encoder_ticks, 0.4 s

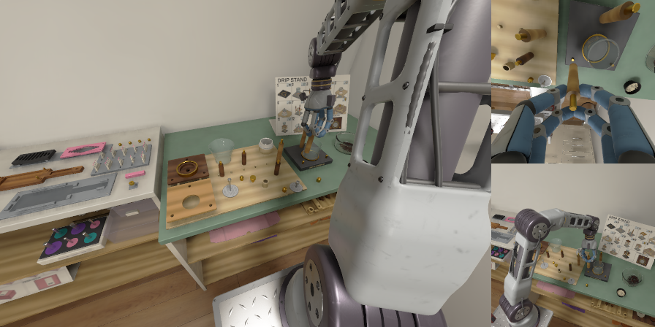R joints 26 22 100 -9 71 58, 726 -244 987, -25 -4 -97, 17 -99 0, 13, tips 18 -14 146, 18 15 146, -18 6 142, -18 -5 142. Torso joints 336. Head -18 43. Camera 315 164 1313, 70 -23 -68, -31 -95 0
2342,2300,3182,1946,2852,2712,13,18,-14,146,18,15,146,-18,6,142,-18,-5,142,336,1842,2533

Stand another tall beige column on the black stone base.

2341,2310,3198,1944,2824,2718,0,18,7,136,18,-15,130,-18,-14,131,-18,15,131,336,1840,2533
